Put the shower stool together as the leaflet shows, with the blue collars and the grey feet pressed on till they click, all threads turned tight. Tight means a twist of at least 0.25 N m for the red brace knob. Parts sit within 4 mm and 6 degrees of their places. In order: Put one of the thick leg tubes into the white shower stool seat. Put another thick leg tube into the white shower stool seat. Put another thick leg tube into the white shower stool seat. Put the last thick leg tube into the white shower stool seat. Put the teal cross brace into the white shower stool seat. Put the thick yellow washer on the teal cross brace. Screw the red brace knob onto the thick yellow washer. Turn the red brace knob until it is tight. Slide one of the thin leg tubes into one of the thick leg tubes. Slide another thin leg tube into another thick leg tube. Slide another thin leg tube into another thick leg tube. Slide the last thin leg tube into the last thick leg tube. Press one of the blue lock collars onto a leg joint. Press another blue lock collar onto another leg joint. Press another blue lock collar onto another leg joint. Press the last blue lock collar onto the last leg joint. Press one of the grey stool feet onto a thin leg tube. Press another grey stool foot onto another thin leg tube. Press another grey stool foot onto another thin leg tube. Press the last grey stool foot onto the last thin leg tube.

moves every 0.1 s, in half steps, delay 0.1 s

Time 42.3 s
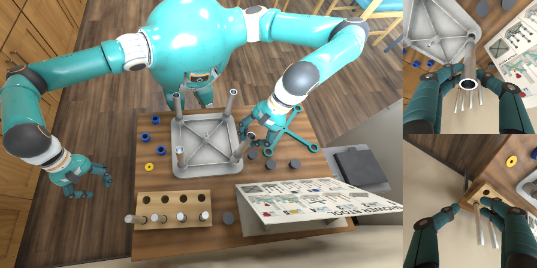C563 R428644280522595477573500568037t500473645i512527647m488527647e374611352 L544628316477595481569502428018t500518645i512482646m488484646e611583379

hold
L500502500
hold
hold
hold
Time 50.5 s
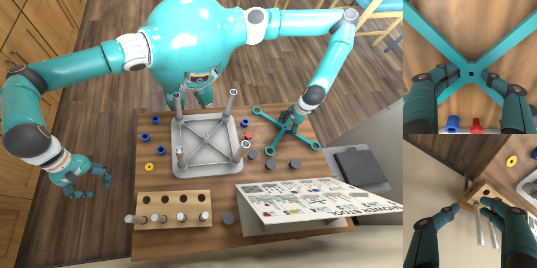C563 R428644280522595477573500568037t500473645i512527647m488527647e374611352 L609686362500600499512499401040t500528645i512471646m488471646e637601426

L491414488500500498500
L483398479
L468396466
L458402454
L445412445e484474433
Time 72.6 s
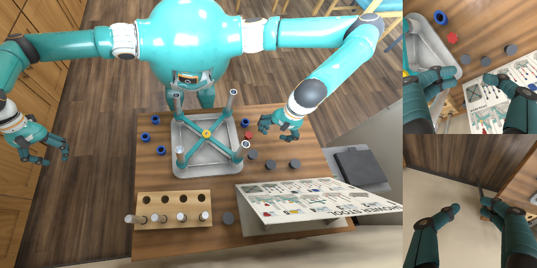C563 R388644303515595472589500545037t500473645i512527647m488527647e356611386 L574645329499600499589501454042t500530629i512471631m488471631e623582384

L538498492
L526498495
L512498497
L504500498
L502500498
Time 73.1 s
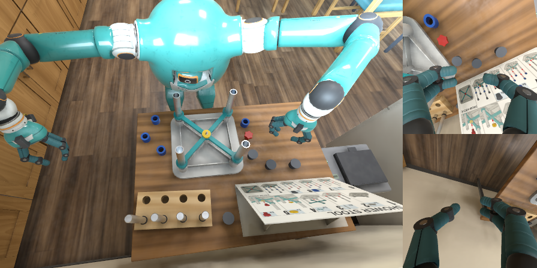C563 R388644303515595472589500545037t500473645i512527647m488527647e356611386 L582644327499600499589500454042t500530629i512471631m488471631e626584388

hold
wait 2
B500500505
B500500518
B499501536
B499501551
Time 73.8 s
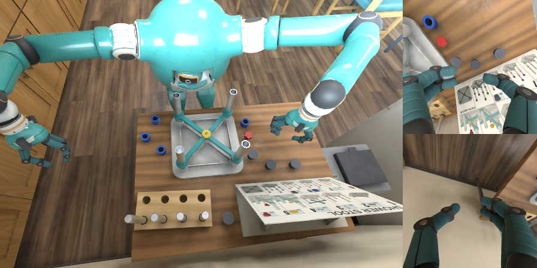C563 R391644301515595472588500547037t500473645i512527647m488527647e357611383 L584644329500600499590500456042t500530629i512471631m488471631e626584391

B499501560
B499501561
B498501554
B499501540
B499501523
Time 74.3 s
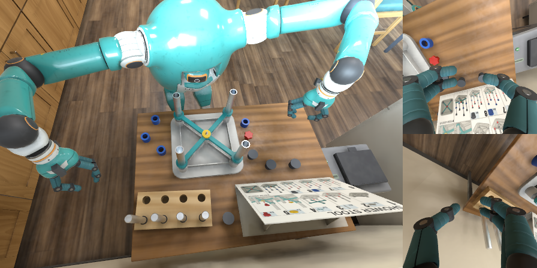C563 R421644283521595476577500564037t500473645i512527647m488527647e371611357 L604644351500600499597500476042t500530629i512471631m488471631e632584420

hold
hold
hold
hold
hold
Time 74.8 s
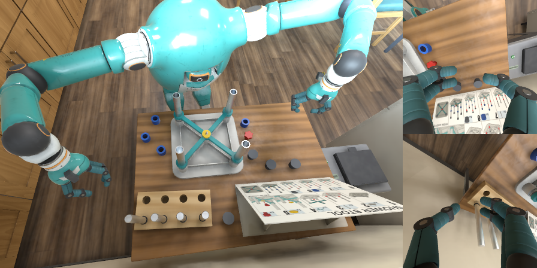C563 R427644281522595477574500567037t500473645i512527647m488527647e374611353 L607644356500600499598500479042t500530629i512471631m488471631e633584426

hold
Lt500502502i500498502m500498502
Lt500510510i500489510m500489510
Lt500522516i500472516m500473516
Lt500536514i500466514m500466514
Lt500531508i500470507m500470507
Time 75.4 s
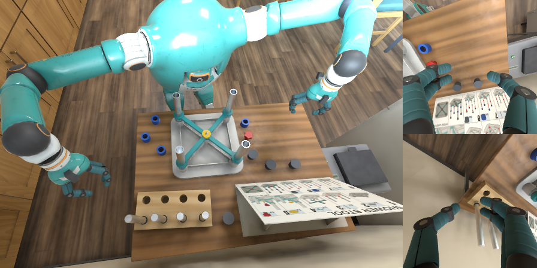C563 R427644281522595477574500567037t500473645i512527647m488527647e374611353 L607644356500600499598500480074t500544642i512453644m488453644e633584426

Lt500522501
Lt500512499i500489499m500489499
hold
hold
L498500500t500500499i500501500m500500499
L492504498t500490500i500510500m500510500
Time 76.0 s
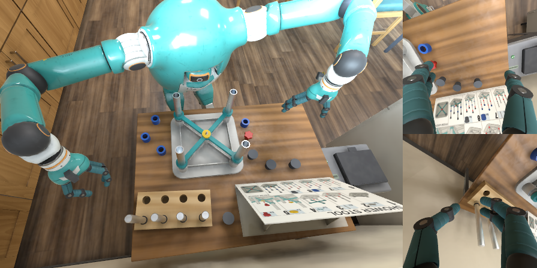C563 R427644281522595477574500567037t500473645i512527647m488527647e374611353 L607644356500600499598500480126t500575646i512426647m488426647e633584426

L484508497t500488500i500512500m500512500
L474512497t500488500i500511500m500512500
L462516496500502500500t500492500i500511500m500511500
L450522493t500493500i500511500m500511500
L441526491500502500500t500495500i500511500m500511500
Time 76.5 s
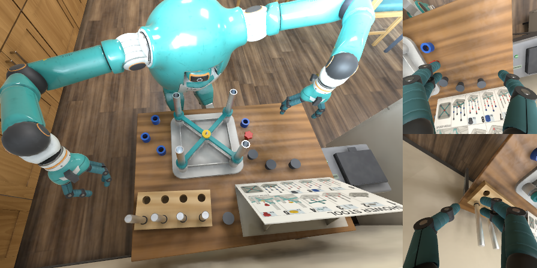C563 R427644281522595477574500567037t500473645i512527647m488527647e374611353 L601647355500600499598500479105t500561646i512440647m488440647e633584423

L437528489t500494500i500511500m500511500
L435528491500502500500t500494500i500511500m500511500
L433530491t500493500i500511500m500511500e483492449
L433530489500502502500t500492500i500511500m500512500
L433528489t500491500i500511500m500511500
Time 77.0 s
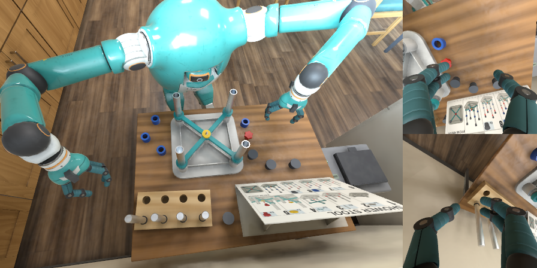C563 R427644281522595477574500567037t500473645i512527647m488527647e374611353 L585654352500600499597499478079t500553646i512456647m488456647e630583410

L435530491500502500500t500491500i500505500m500505500
L442534493t500491500i500505500m500504500
L450536493498502502500t500491500
L462536494t500500499
L472536495t500496499i500505499m500505499
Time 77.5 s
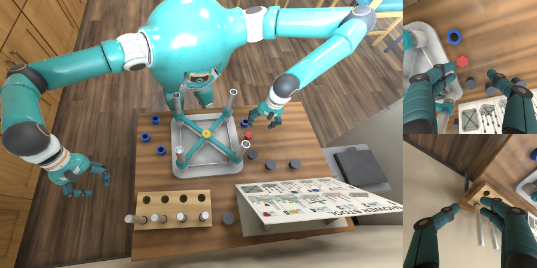C563 R427644281522595477574500567037t500473645i512527647m488527647e374611353 L568663350500600499597500476057t500540646i512466647m488466647e624584395

L482532499t500499500i500501500m500501500e487510475
L490530499t500493499i500504499m500504499e491506482
L494526500500502500500t500497500i500498500m500498500
L498522500t500497500
L500514500
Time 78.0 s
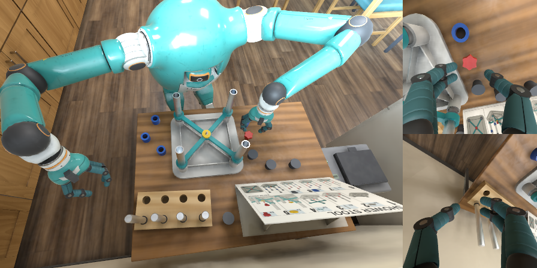C563 R427644281522595477574500567037t500473645i512527647m488527647e374611353 L563672349500600499597500476048t500535645i512469646m488469646e621587389

L500510500
hold
L500504500
hold
hold
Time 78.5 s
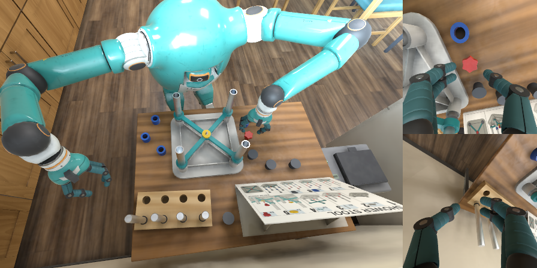C563 R427644281522595477574500567037t500473645i512527647m488527647e374611353 L563674349500600499597500475050t500534645i512467646m488467646e621588388

hold
L498516498
L498532498500498500500
L500540500
L500540500t500496500i500504500m500504500
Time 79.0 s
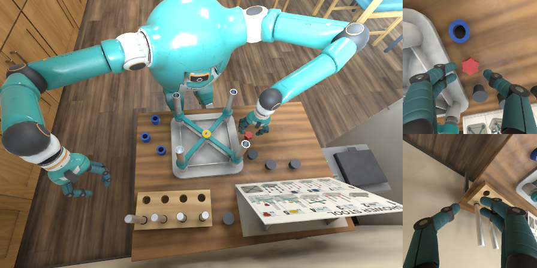C563 R427644281522595477574500567037t500473645i512527647m488527647e374611353 L563679349500600499597500476050t500534645i512467646m488467646e621590387

L498536500t500488500i500512500m500512500
L500526500t500488500
L500512500t500488500i500512500m500512500
L500504500t500498499i500501499m500501499
Lt500492497i500506498m500505498
Lt500485494i500510496m500509496
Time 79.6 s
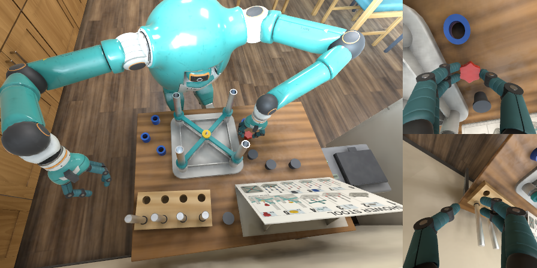C563 R427644281522595477574500567037t500473645i512527647m488527647e374611353 L563685348500600499597500476033t500525646i512475647m488475647e620595385

Lt500484494i500512496m500511496
Lt500484495i500513497m500512497
Lt500484495
Li500513497
Lm500512497
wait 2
L500490500
L500474502
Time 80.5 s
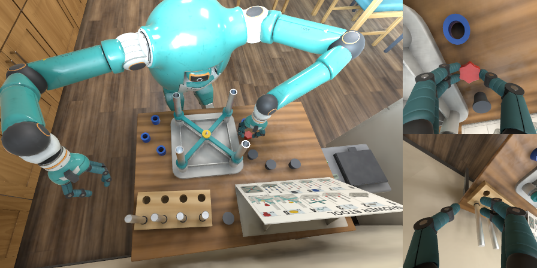C563 R427644281522595477574500567037t500473645i512527647m488527647e374611353 L563685349500600499597500476032t500524645i512475646m488476646e620595385

L498454500e501470512
L492440498e492460508
L470424494500498500500
L445416489500496500500
L421422484500494498500
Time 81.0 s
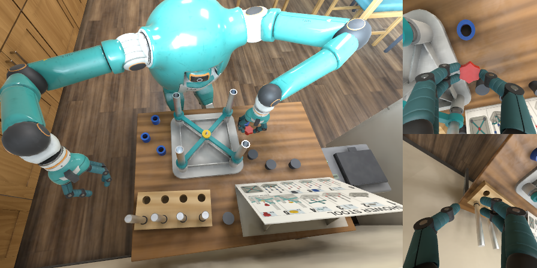C563 R427644281522595477574500567037t500473645i512527647m488527647e374611353 L558670348500600499597500477032t500524645i512475646m488476646e619587386

L407434483502492498500
L401440481502492500500t500490497i500510497m500506499
L401442481500494502500e421462454
L403444483500494502500
L407448485500494500500
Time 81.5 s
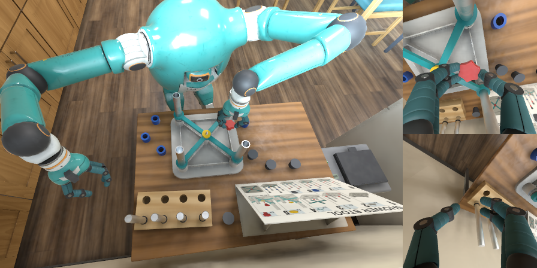C563 R427644281522595477574500567037t500473645i512527647m488527647e374611353 L536654344500600500598500482030t500523645i512475647m488477646e602577374

L415464486500494500500
L425484486
L449510491498496500500
L470530496
L488532497500498502500
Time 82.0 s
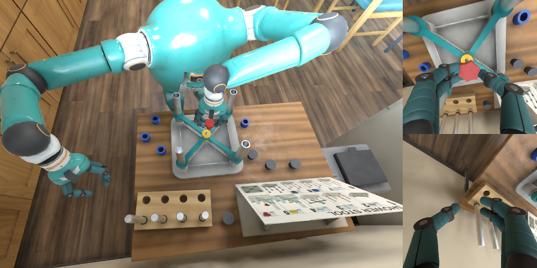C563 R427644281522595477574500567037t500473645i512527647m488527647e374611353 L514648340501600499599499488030t500523645i512475647m488477646e583573366

L496524498
L500512500
hold
L500502500
hold
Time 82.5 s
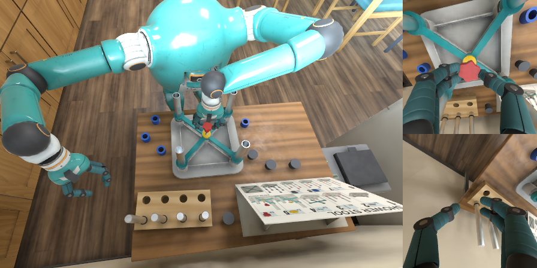C563 R427644281522595477574500567037t500473645i512527647m488527647e374611353 L513652340500600499599500488030t500523645i512475647m488477646e582575364

hold
hold
L502508498
L502514496502500502500
L502518496
L500516498
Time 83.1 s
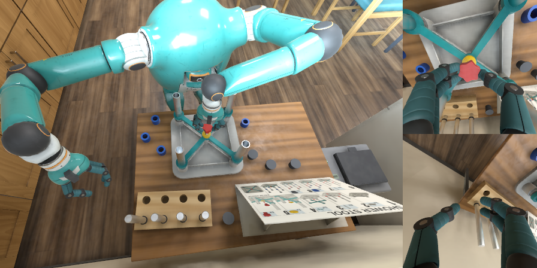C563 R427644281522595477574500567037t500473645i512527647m488527647e374611353 L513654339499600500599501488030t500523645i512475647m488477646e582576363

L500516500
L500516500
L500510500
L500504500
Li500511497
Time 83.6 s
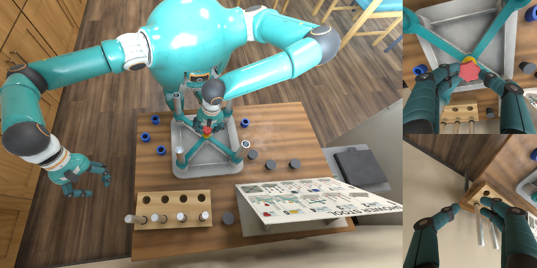C563 R427644281522595477574500567037t500473645i512527647m488527647e374611353 L513658339499600500599501488030t500524645i512476646m488477646e582579362

Li500510498
L500502500502504500500t500485495i500513496m500509497
L500502500502528500500t500476490i500520493m500516494
L498502500500558500500t500470486i500525490m500521492
L498500502498586500500
L496500502500604500500t500470486i500526491m500521493e502516494
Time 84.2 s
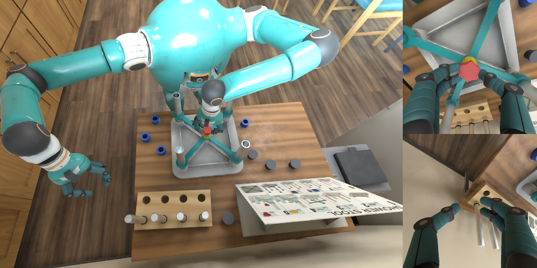C563 R427644281522595477574500567037t500473645i512527647m488527647e374611353 L513658339499600501592502460029t500523645i512476646m488479645e582581361

L496500502500612500500
L496500504500614500500
L498500504498616500500
L498500504498616500500
L498500506500616500500e502516496
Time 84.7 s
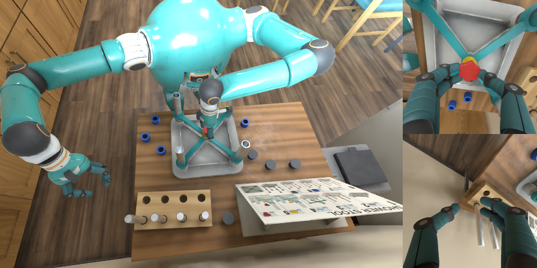C563 R427644281522595477574500567037t500473645i512527647m488527647e374611353 L512658339500600501522501402028t500523645i512476646m488479646e583586360

L500500506500614500500
L500500506500614500500
L502500506498616500500
L502500504498616500500e506510500
L502500504500614500500
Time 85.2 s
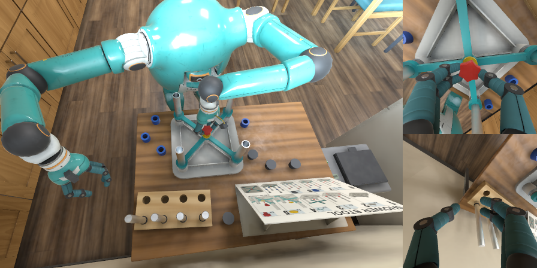C563 R427644281522595477574500567037t500473645i512527647m488527647e374611353 L512658340501600499419500442028t500523645i512476646m488479646e584591359

L504500504500614500500
L504500502500616500500
L504500502500616500500
L504500502500614500500e510512501
L504500500500614500500
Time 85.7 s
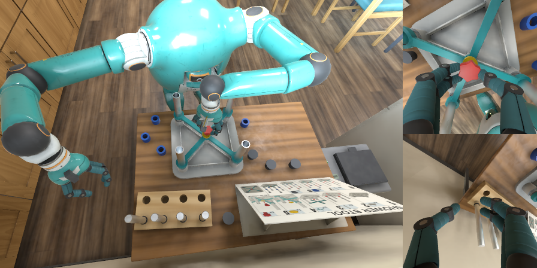C563 R427644281522595477574500567037t500473645i512527647m488527647e374611353 L513658341500600498410501543028t500523645i512476646m488479646e586595358

L504500500500616500500
L504500498500616500500
L502500498502614500500t500473488i500524491m500518494e504510500
L502500498502614500500t500470486i500526490m500520493
L502500496500614500500t500475489i500522492m500516494
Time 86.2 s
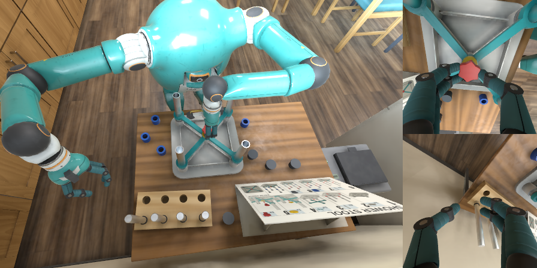C563 R427644281522595477574500567037t500473645i512527647m488527647e374611353 L514658340498600498493502600028t500523645i512476646m488479646e588599358

L500500496500616500500t500477491i500520493m500514495
L500500496500614500500t500478491
L498500498500600500500i500519494m500513496e496504498
L498500498500582500500
L498500498500550498500
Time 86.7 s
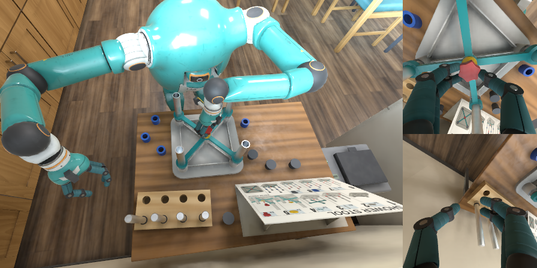C563 R427644281522595477574500567037t500473645i512527647m488527647e374611353 L514658339498600500580502560029t500523645i512476646m488479646e588602358

hold
L500500500
hold
Lt500484494i500515495m500510497
L496500502500498498500t500494498i500505499m500504499
L492502504500496498500t500501500i500499500m500499500
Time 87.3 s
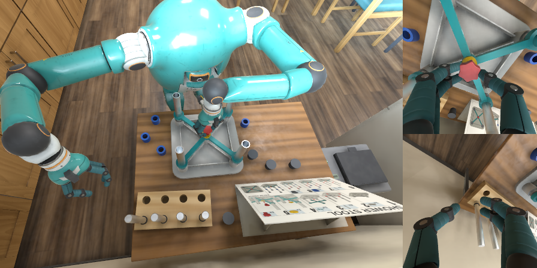C563 R427644281522595477574500567037t500473645i512527647m488527647e374611353 L514658339498600500588502548029t500523645i512476646m488478646e588603358

Lt500502500i500498500m500498500
Lt500502500i500496500m500496500
Lt500503500i500495500m500495500
L496500502500496500500t500507500i500494500m500490500
L498500500500474500500t500508500i500495500m500491500
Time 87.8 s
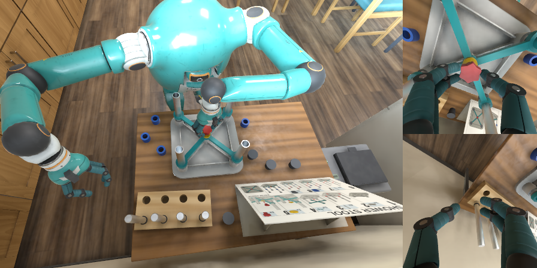C563 R427644281522595477574500567037t500473645i512527647m488527647e374611353 L513658340499600500587501550037t500528645i512473646m488475646e586602357

L500500498500446500500t500506500m500494500
L502500498500416500500t500502500
L502500500500396500500
L502500500500386500500t500499500e500486502
L502500500500384500500
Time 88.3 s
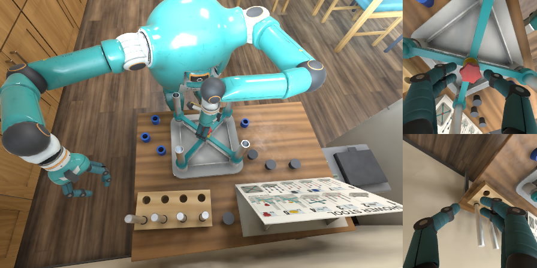C563 R427644281522595477574500567037t500473645i512527647m488527647e374611353 L513658340499600499536501593050t500534645i512468646m488467646e586601357

L500500500500384500500
L500500502500384500500e500484502
L500500502500382502500
L502500500500382502500
L502500500500384500500e496484502
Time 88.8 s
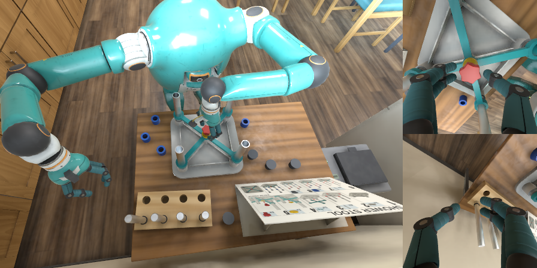C563 R427644281522595477574500567037t500473645i512527647m488527647e374611353 L513658340499600499434500575049t500534645i512468646m488467646e586598358

L500500500500384500500
L500500502500384500500
L500500502500384500500e500480504
L500500502500382500500
L500500500500382500500
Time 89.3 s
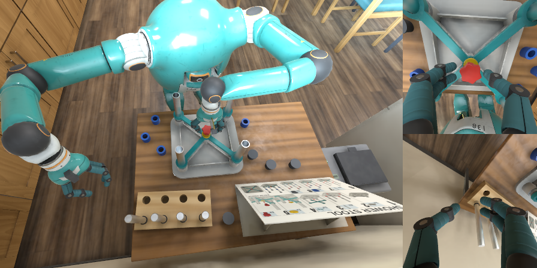C563 R427644281522595477574500567037t500473645i512527647m488527647e374611353 L513658340500600499403499477049t500534645i512468646m488467646e586593359

L500500500500384500500
L500500500500384500500e496478504
L498500500500384500500
L498498500500384500500
L498500500500384500500
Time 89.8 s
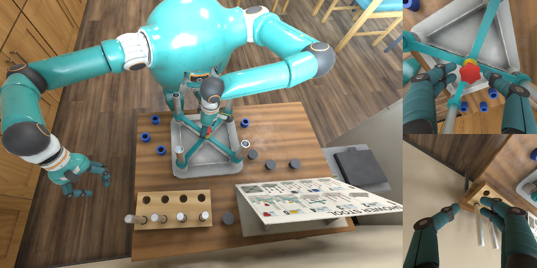C563 R427644281522595477574500567037t500473645i512527647m488527647e374611353 L513658340500600499464499407049t500534645i512468646m488467646e584588359

L500500500500382500500e496476506
L500500500500382502500
L500498500500384500500
L500500500500384500500
L500500500500386500500t500496500i500504500m500503500e488474507
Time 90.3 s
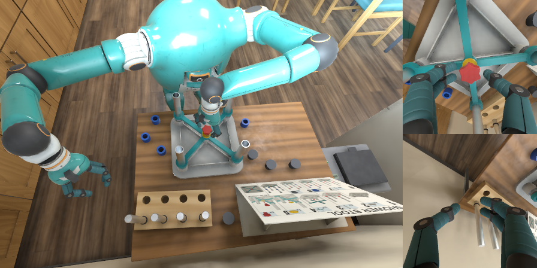C563 R427644281522595477574500567037t500473645i512527647m488527647e374611353 L513658340500600500573500432049t500534645i512468646m488467646e583583361

L500500498500398500500t500488500i500512500m500511500
L500500498500416500500t500488500
L500500500500450500500t500488500i500512500m500511500
Lt500498499i500501500m500502500
Lt500487495i500509497m500506498
